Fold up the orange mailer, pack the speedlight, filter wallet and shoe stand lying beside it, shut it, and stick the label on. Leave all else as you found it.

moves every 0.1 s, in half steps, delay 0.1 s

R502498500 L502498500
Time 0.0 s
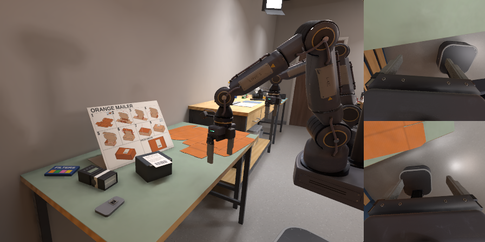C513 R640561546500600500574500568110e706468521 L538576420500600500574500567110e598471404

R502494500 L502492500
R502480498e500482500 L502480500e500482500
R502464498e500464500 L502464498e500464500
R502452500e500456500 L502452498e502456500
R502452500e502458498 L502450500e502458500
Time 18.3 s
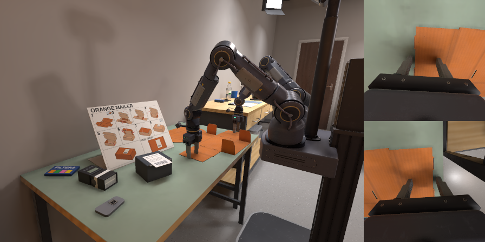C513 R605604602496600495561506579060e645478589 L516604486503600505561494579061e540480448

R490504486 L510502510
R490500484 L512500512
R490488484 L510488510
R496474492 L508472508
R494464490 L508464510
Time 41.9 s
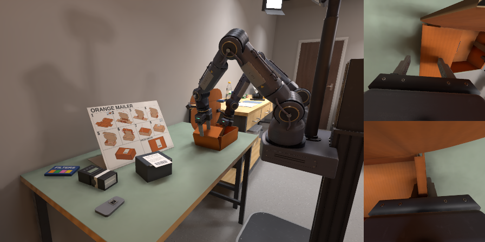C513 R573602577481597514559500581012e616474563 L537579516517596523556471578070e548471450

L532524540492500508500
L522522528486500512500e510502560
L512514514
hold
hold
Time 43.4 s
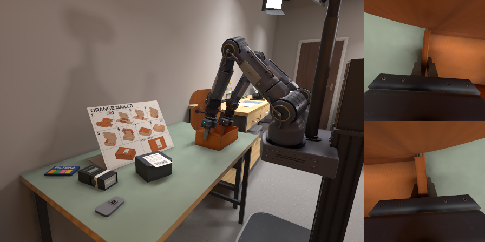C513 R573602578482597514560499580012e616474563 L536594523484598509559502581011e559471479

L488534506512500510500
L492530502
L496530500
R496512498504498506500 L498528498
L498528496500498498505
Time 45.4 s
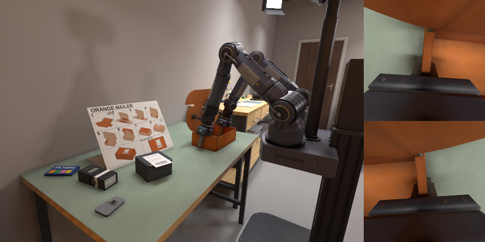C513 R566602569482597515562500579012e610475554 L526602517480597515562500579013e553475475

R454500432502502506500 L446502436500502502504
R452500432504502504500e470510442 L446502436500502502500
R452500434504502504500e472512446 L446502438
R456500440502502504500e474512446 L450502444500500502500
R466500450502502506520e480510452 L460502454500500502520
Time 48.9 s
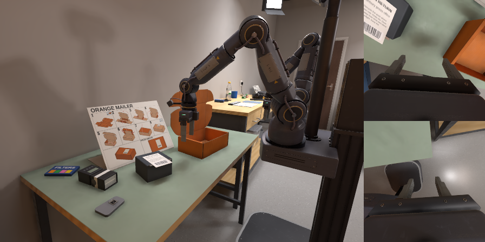C513 R652571579496600502560501580054e690450545 L508570460500600500537500593095e560462428

R576498532
R550498522498500496500
R526500510
R510500504
hold
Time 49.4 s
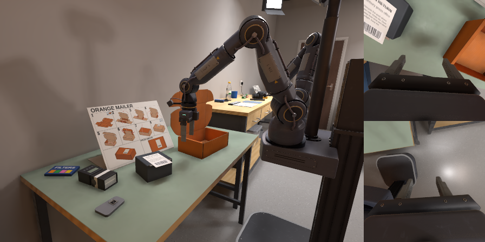C513 R667571585500600499559501581058e691450543 L508570460500600500537500593095e560462428

hold
hold
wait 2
L504498498
hold
hold
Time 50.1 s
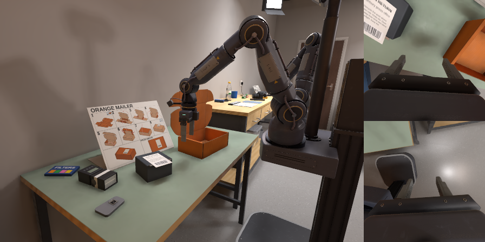C513 R667570585500600500559500581058e691450544 L508570460500600500537500593095e560462428

hold
B501502500
B504509499
B508518498
B512528496
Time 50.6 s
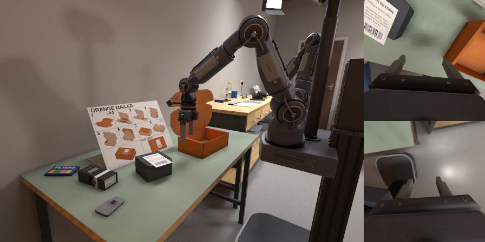C513 R664571584500600500559501580058e687450541 L505569459500600500537501593095e556462426

B516537495
B520544495
B523550494
B524554493
B526559493
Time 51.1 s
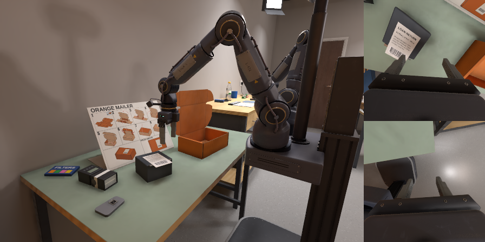C513 R642571570500600500561500579058e665450527 L480570448500600500539500592095e531462415

B526560493
B527561492
B527559492
B526557493
B523552494
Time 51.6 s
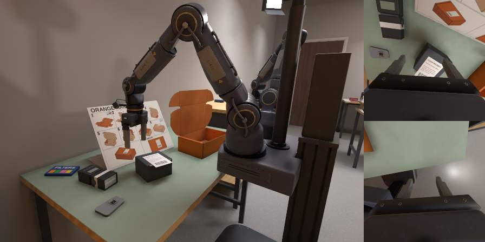C513 R613570552500600500563500577058e635450509 L448570435500600500541500591095e499462401

B521548494
B518540495
B514532496
B510523497
B506514498
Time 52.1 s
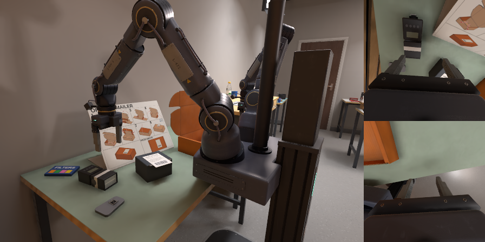C513 R595570541500600500565500576058e617450498 L428570427500600500543500590095e478462392

hold
hold
L482522484
L458548468
L460546470
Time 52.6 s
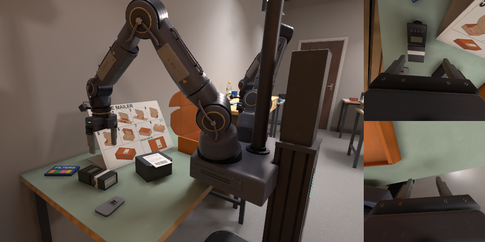C513 R595571541500600500565500576058e615450497 L422575424500600500543500590095e473466392

L476528482
L492510492
hold
L500498498
hold
hold
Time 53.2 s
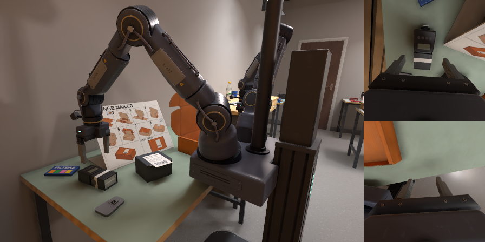C513 R595570541500600500565500576058e615450497 L419579421500600500543500590095e469468392

hold
hold
R502498498
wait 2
R502500498
hold
L502512498
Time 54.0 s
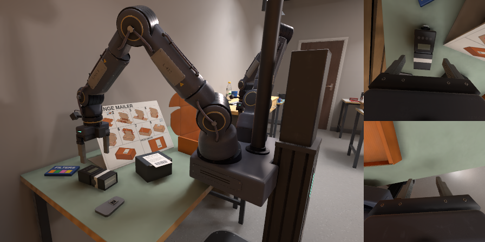C513 R595570541500600500565500576058e616450497 L419579421500600500543500590095e469468392

L500536496
L500552496
L500556498
L502558498
L502556498
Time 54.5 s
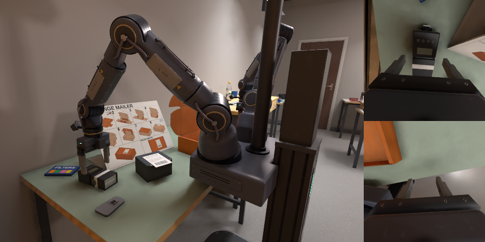C513 R595570541500600500565500576058e616450497 L419592421500600500543500590095e463475394

L502548498
L502532498
L502518500
hold
L500500500
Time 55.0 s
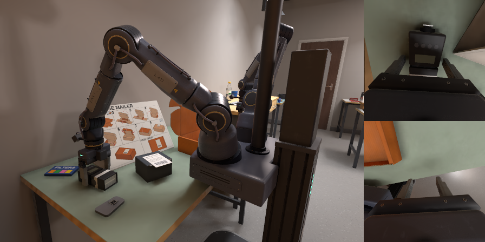C513 R595570541500600500565500576058e616450497 L419601421500600500543500590095e459480396

L500498498500500500460
L502498498500500500460
L502498500500500500460
hold
hold
hold
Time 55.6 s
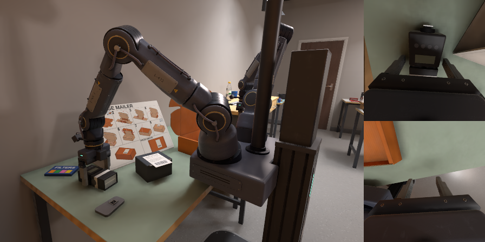C513 R595570541500600500565500576058e616450497 L419601421500600500543500590095e459480396

hold
L502500498500500500460
L502500498500500500460
L502500500500500500490
L502500500500500500490
L502500500500500500490
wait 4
L502456498
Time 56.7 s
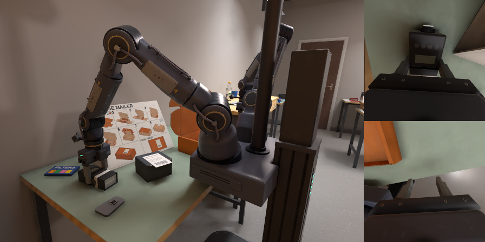C513 R595570541500600500565500576058e616450497 L419601421500600500543500590066e459480396

L504412500
L514396508
L532408520502502500500
L558438532500504500500
L578464544500504500500
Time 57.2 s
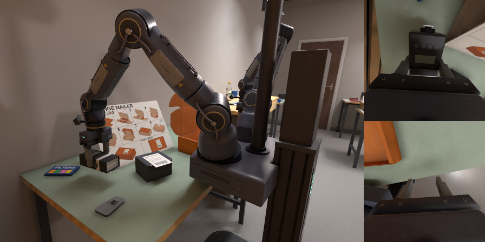C513 R595570540500600500565500576058e616450497 L424580424500600500544500590066e472466393

L586482547500504500500
L590488549500504500500e528478506
L592494549500504500500
L592496549500504500500
L592496551502504498500
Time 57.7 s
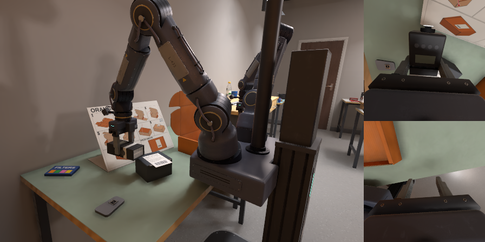C513 R595570541500600500565500576058e616450497 L448577437499600499548501588066e480459397

L590496551502504498500
L592496551500506500500
L590494551500506500500
L588492551500504498500
L590492551500504498500
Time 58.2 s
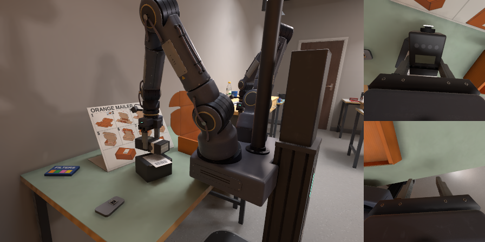C513 R595570541500600500565500576058e616450497 L472576452499600500551501586066e484457405

L588492551502504500500
L586490551502506500500
L586490557500506498500
L582492559500504498500
L576492564500504500500e510508562
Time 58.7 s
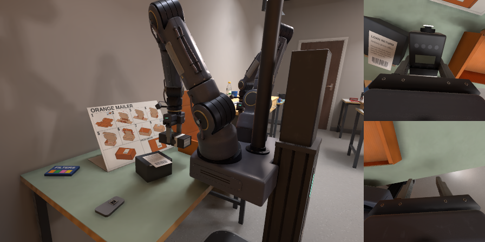C513 R595570541500600500565500576058e616450497 L496575468500600499555501583066e488456420

L574492568502506500500
L572494572
L570496574500504498500
L568496576500504500500
L566496578502504500500
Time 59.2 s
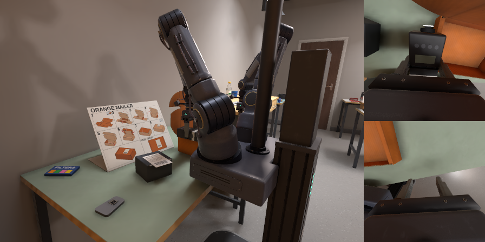C513 R595570541500600500565500576058e616450497 L516574488500600499559501581066e494460440

L564496578502506500500
L565498580
L561498580502504500500
L559498580502504500500e530540562
L561498582502504498500e532544562
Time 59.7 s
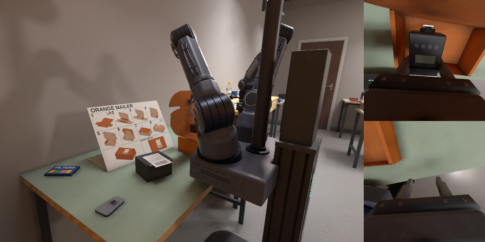C513 R595571541500600500565500576058e616450497 L534574510499600500562501578066e503469459

L556498578502504498500
L544498562500504500500
L528498538
L512496516502502500500
L504496504
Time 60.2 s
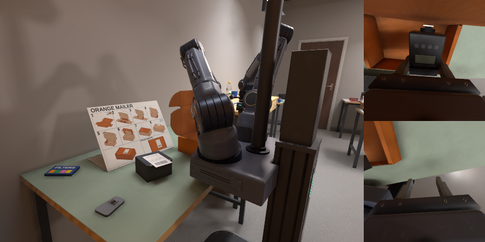C513 R595571541500600500565500576058e616450497 L545574527500600499564501577066e511477469

hold
hold
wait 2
R500498496 L498496496
L496496496
hold
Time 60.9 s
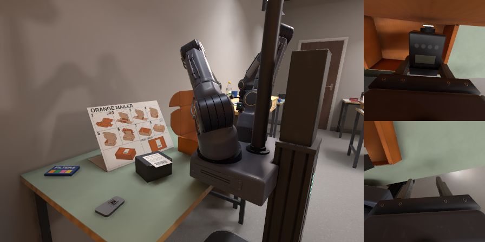C513 R595570541500600500565500576058e616450497 L545574527500600500565500576066e511477468

hold
hold
L494506504
L488522508500502500500
R498498498 L490552506
L496578500
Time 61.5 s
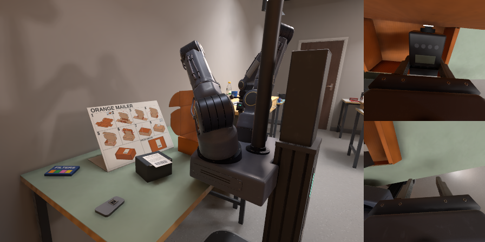C513 R595570541500600500565500576058e616450497 L543581529500600499565500576066e510480471

L500586498
L502582496e504548530
L502558496
L500528496
L500508498
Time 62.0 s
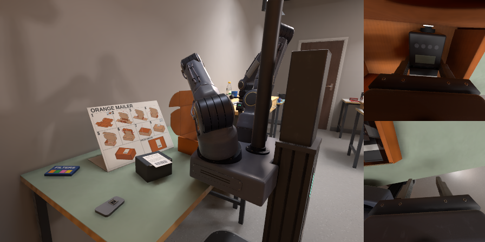C513 R594570541500600500565500576058e616450497 L543599529500600500565500576066e512490478

hold
L500498498
hold
L500500498500500500514
hold
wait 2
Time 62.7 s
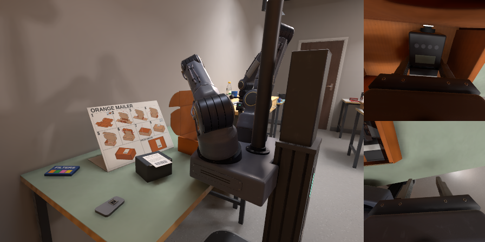C513 R595570541500600500565500576058e616450497 L543600529500600500565500576067e512491478

hold
hold
L500492496
L502454496
L504414496
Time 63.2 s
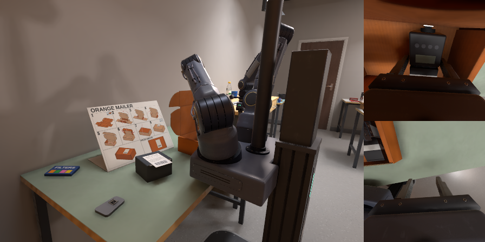C513 R594570541500600500565500576058e616450497 L543596528500600500565500576080e511488477

L502396490
L494402482500498500520
L474426460500496500500
L454450434500492500500e458446440
L441470418500490500500
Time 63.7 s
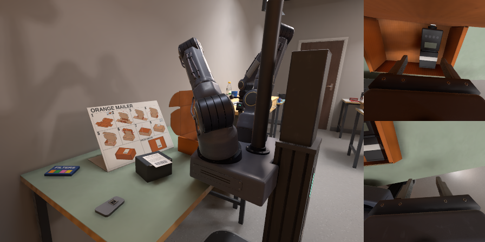C513 R595570541500600500565500576058e616450497 L538574520500600500563500578099e506472463

L437484416500490500500
L437494416498490500500
L437496418498490500500
L433496418500490500500
L431496418500490500500
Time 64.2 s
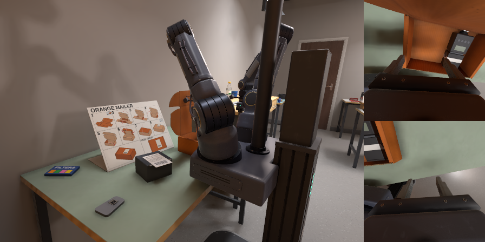C513 R595570541500600500565500576058e616450497 L521572498500600501555500584100e496461444

L427496420498492500500e464480428
L428494424498492500500e466484428
L426494426500492500500e474484422
L426492428500494500500
L424492430498494502500
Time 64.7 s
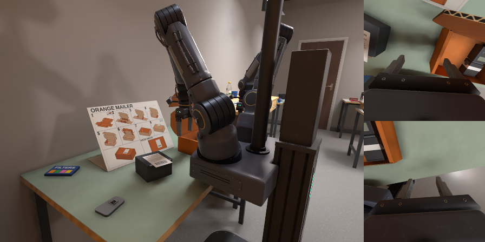C513 R594570541500600500565500576058e616450497 L501570477501600500549499587100e488457423

L420490431498494502500
L422490432500494500500
L420490433500494500500
L420490435500494502500
L418488437500494502500
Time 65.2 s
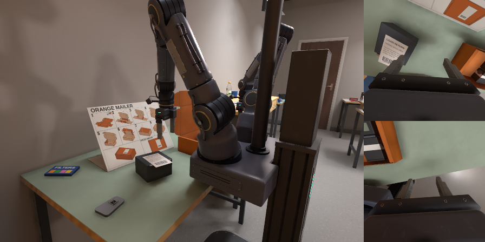C513 R594570541500600500565500576058e616450497 L478568459500600501544499590100e488454403

L418488437498494500500
L418490439498494500500
L416490441
L416490443500494502500
L414492447500492502500
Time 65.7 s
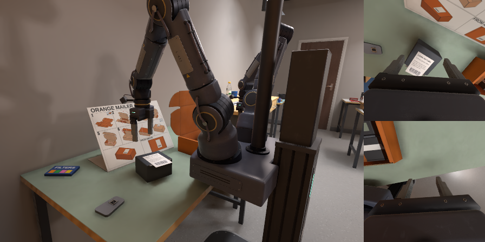C513 R594570540500600500565500576058e616450497 L455565442500600500539500592100e489454394

L408494451500492500500
L408498459498492500500
L406502463498490502500
L402504471500488502500
L402508477500486500500e446534506
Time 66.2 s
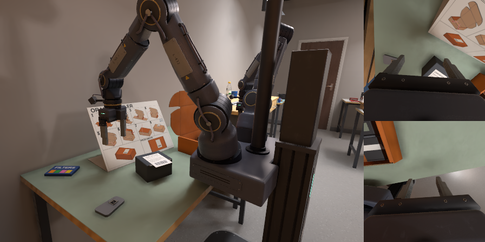C513 R594570540500600500565500576058e616450497 L429565431500600500530500595100e480460395

L400512485500486502500
L398516493500486502500
L398518503500484502500
L404520509500482502500
L406524517500482502500
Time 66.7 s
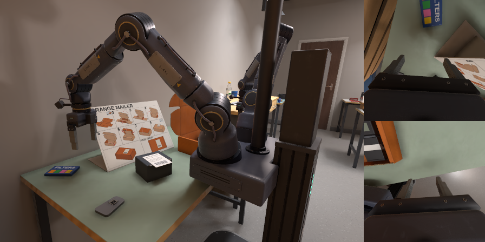C513 R594570540500600500565500576058e616450497 L401570430500600500516500599100e463474400

L406528523500482502500
L408530531500480502500
L412530537500480502500
L434524532500486502500
L460516522500490502500
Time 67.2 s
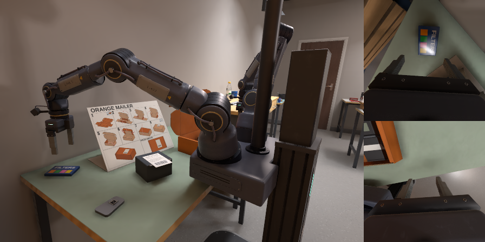C513 R594570540500600500565500576058e616450497 L377578437501600500499500600100e448498413

L482504510
hold
L500498500
hold
hold
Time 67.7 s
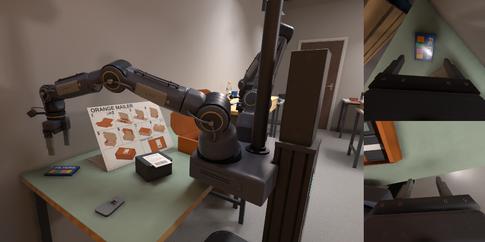C513 R594570540500600500565500576058e616450497 L374579439500600500496500600100e447502415

hold
hold
R504500500 L504498500
L504498502
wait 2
L502498498
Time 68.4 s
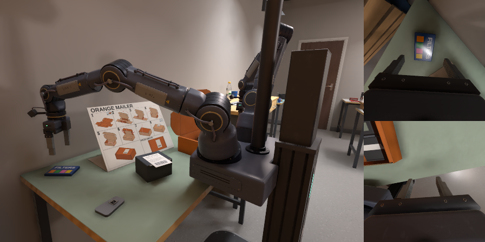C513 R595570541500600500565500576058e616450497 L375579439500600500496500600100e447502415

hold
L502512498
L504540498
L504560498
L502564498500502500500
L502564500
